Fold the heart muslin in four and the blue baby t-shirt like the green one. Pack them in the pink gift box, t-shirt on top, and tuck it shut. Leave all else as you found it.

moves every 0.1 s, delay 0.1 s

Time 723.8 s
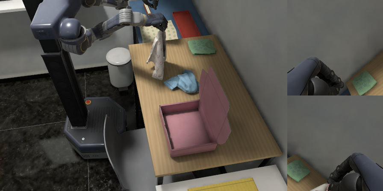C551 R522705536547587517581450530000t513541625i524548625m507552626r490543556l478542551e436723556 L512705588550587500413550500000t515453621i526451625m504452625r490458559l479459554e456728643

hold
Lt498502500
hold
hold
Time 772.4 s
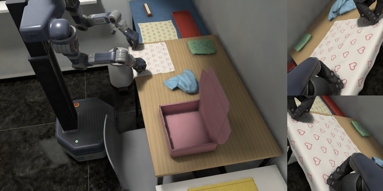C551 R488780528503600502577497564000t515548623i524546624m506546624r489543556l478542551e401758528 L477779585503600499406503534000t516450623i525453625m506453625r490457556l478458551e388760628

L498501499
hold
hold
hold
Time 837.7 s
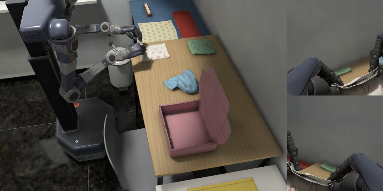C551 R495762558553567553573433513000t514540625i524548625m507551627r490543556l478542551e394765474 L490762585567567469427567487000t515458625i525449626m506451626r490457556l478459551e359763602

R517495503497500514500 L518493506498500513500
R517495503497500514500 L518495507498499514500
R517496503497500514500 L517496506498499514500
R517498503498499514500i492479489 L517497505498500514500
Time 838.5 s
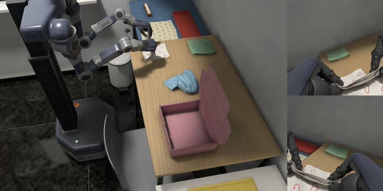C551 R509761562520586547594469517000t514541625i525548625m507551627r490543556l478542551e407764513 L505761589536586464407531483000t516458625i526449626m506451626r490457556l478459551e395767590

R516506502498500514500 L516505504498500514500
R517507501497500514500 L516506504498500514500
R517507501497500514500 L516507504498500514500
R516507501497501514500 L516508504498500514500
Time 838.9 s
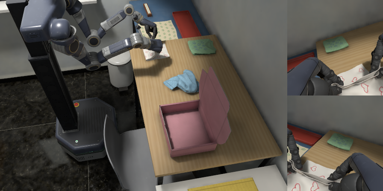C551 R516765564501590544598490518000t514541625i525548625m507551627r490543556l478542551e419756527 L511764590516590460402510482000t516457624i526449626m506451625r490457556l478459551e411762588

R515508501498501514500 L515508504498500514500
R515508501498500514500 L514508503499500513500
R514509501497500514500 L514509503499500513500
R513509501497500513500 L513510503498500514500
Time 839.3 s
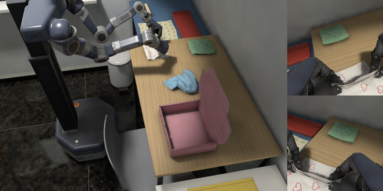C551 R522769565482590540598512518000t515541625i525548625m507551627r490543556l478542551e431748533 L517768592497590457402489483000t516457624i526449626m506452625r490457556l478459551e425755589

R513509501498500513500 L512510503498500514500
R512510501498500514500 L512510503498500513500
R512510501497501514500 L512510503498500513500
R511509500497501513500 L510509503499500512500
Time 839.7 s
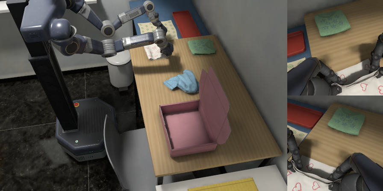C551 R527773566464586537593532517000t515541625i525548625m507551627r490543556l478542551e444738534 L522773593479586453407468484000t516457624i526448626m506452625r490457556l478459551e436746592

R508506499498500509500 L507507502499500509500
R504503499499500505500 L503504501500499505500t505459475
L500501500500499502500
L499500500
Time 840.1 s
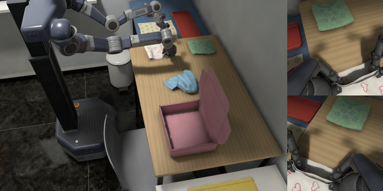C551 R530776567453581535588544516000t515541625i525548625m507551627r490543556l478542551e453730532 L525776594468582451412456484000t516457624i526448626m506452625r490457556l478459551e444738595

hold
hold
hold
hold
hold
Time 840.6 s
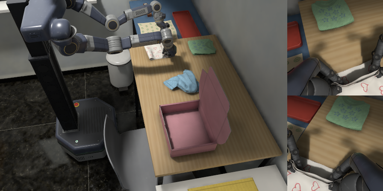C551 R530776567454582535589544516000t515541625i525548625m507551627r490543556l478542551e453730532 L525776594468581451412456484000t517457624i526448626m506453625r490457556l478459551e444737595

Lt504462478i491523489m498517489
Lt505459474i490525487m498519487
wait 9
Lt504460475
hold
hold
Lm498517488
Li489527487
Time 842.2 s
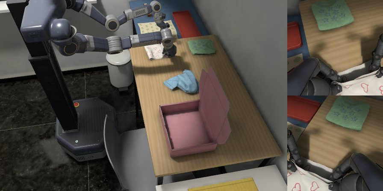C551 R530776567454582535589543516000t515541625i525548625m507551627r490543556l478542551e453730532 L525776594469581451412456484000t518456624i527445627m505455624r490457556l478459551e444738595

hold
Lt503463478i490526488m498514490
Lt501470484i491522490m499511493r499499499l500499499
Lt499478490i492519493m499507496r499499498
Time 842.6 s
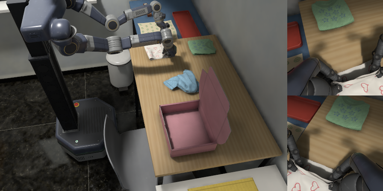C551 R530776567454582535589543516000t515541625i525548625m507551627r490543556l478542551e453730532 L525776594469581451412456484000t519455624i527445627m506457623r490457556l478459551e444738595

Lt499481492i493518493m500505497r499499499
hold
Lt499477489i497521492m500505496r500500501
Lt500472486i495523491m500505496
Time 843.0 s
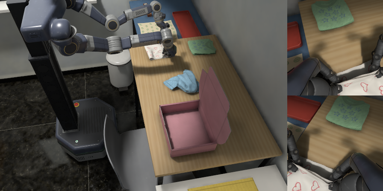C551 R530776567454582535589543516000t515541625i525548625m507551627r490543556l478542551e453730532 L525776594469581451412456484000t518456624i523444627m504460622r489456555l478458550e444738595

Lt501469483i493525489m500507495
Lt500471485i491522491
Lt499477489i491518493m500503498
Lt499480491i493518493m500502499
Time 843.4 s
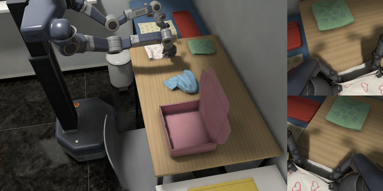C551 R530776567454582535589543516000t515541625i525548625m507551627r490543556l478542551e453730532 L525776594469581451412456484000t519455624i527445627m505460621r490456556l478458550e444738595

Lt500475488i494521492m500503498
Lt500473486i493522491m500503498
Lt502469483i494525489m499505496
Lt502465480i495528488m499507495
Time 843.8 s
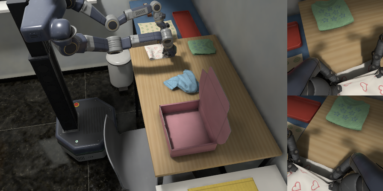C551 R530776567454582535589543516000t515541625i525548625m507551627r490543556l478542551e453730532 L525776594469581451412456484000t518455624i522443627m505461620r490456556l478458550e444738595

Lt502464478i493528487m499508494
Lt502461475i490529486m499507494
Lm499505496
hold
Lt503462476
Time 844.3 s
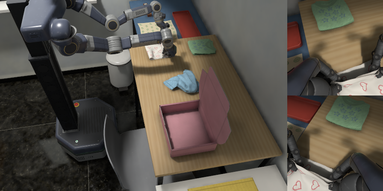C551 R530776567454582535589543516000t515541625i525548625m507551627r490543556l478542551e453730532 L525776594469581451412456484000t518454624i527445627m504466617r490456556l478458550e444738595

Li489527487
hold
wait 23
R502500499500500502500 L500500501500500502500
R505501500500500504500 L502500501500500503500
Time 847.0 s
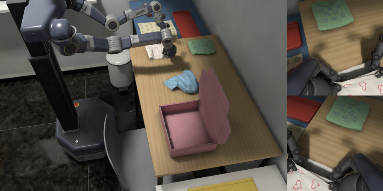C551 R530776567454582535589543516000t515541625i525548625m507551627r490543556l478542551e453730532 L525776594469581451412456484000t518453623i527445627m504465617r490456556l478458550e444738595

L502500501500500503500
hold
hold
hold
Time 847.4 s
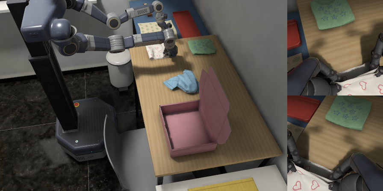C551 R531776567451580535587547516000t515541625i525548625m507551627r490543556l478542551e457727530 L526776594465580451413453484000t518453623i527445627m504465617r490456556l478458550e446735596

hold
hold
R500498499t506538478i493483491m497480487 L499498500t503468480i491524489m500501499r500501501l500501501
R500497499t503517491i498500499m499496494r500500503l500500502 L500497500t500489493i495508496m501486505r500502503
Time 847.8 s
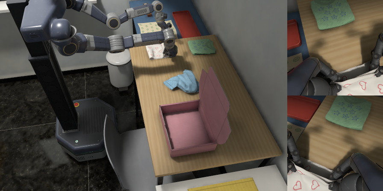C551 R531776567451580535587547516000t515541625i525548625m507551627r490543556l478542551e456727530 L526776594465580451413453484000t518453623i527445627m504465617r490456556l478458550e446735596

R501496498t501490499i500515500m500515499r500496506l501497505 L500496500t498516500i498489499m502474507r500501505l501502504
R501496498t500479500i500521501m500519499r500497508l501496506 L500497500500500499500t498526501i499484499m502463509r500502506l501502505
R501496499500500498500t500475501i499520499m500520500l501498506 L501497500500500498500t498532503i499481499m501466507r500501504
R500497500500500496500t499485501m500510500r500500504 L501497499501500496500t499518501i498486498r500500502
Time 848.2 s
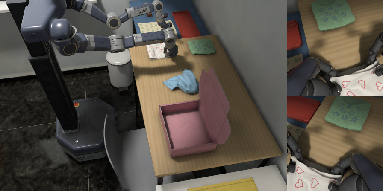C551 R532775567451580534587547516012t516535623i525561626m507563625r490540562l479539556e457726530 L526775594466580451413453484009t516463623i525436626m506442623r490458561l478460554e446734596

R500497501501500495500t500496500i499504499m500503500 L501497499501500494500t500505500i497492497m500490500r500500502l500500502
R500497501501500494500 L500497499501500494500t500499500i498497498r500500502
Li499500499m500498500r500500502
Li500502500m500501500r500500502l501500502
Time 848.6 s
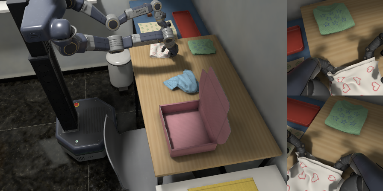C551 R533774568457583535590540516037t515521624i524573625m507573625r490540566l479539559e455729531 L528774594472583452410460483043t515480624i522422624m506422625r490459564l478460557e444737595

L500500500500500499500i500503501m500502500
Li500504501m500503500r500501501
R499499499 Li501504501m500503500
Lm500503500
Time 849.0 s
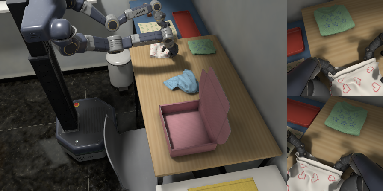C551 R533774568457583535590539516037t515521624i524573625m507573625r490540566l479539559e454729531 L528774594473584452409461483040t515479624i522424624m506424625r490459566l479460559e444737595

Li501502501
L498499499
L497499499m500501500
hold
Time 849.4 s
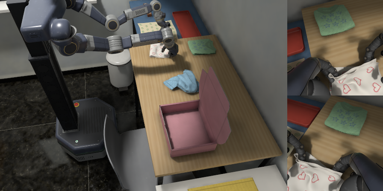C551 R533774567457583535590539516037t515521624i524573625m507573625r490540566l479539559e454729531 L528774594473584452409461483037t515479624i524427625m506427625r490460566l479460559e444738595

hold
hold
L499499500
Li497491500m498505500
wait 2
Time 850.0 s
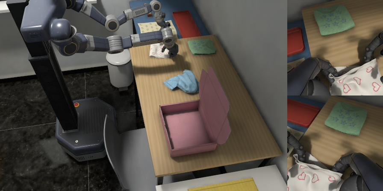C551 R533774567457583535590539516037t515521624i524573625m507573625r490540566l479539559e454729531 L527774594473584452409461483037t515479624i523426626m506428625r490460566l479460559e444738595

hold
hold
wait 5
R501499499501500499500 L498498502
R503498499501500498500 L497498506500500499500
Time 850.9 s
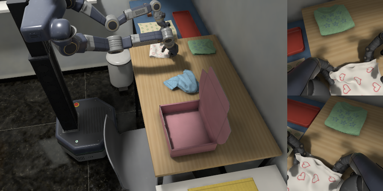C551 R533774567457583535591539516037t515521624i524573625m507573625r490540566l479539559e454729531 L527774595473584452409461483039t515479624i521419626m504432625r490460566l479460559e444738595

R505496499500500497500 L497498510
R505495499500500497500 L497497511501500498500
R505495498500500497500 L498495511501501497500
R505494498499500496500 L500495510501501497500
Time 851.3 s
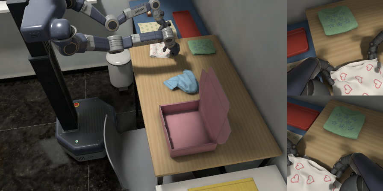C551 R536773567461585536592536517037t515521624i524573625m507573625r490540566l479539559e455729531 L527773599475585453408464483039t515479624i521419626m504432625r490460566l479460559e443738596

R504493497499499495500 L504493508502500496500
R503492497499499495500 L506492506503500495500
R502493497499499496500 L506491505503501495500
R503493497499500496500 L506492504503501496500
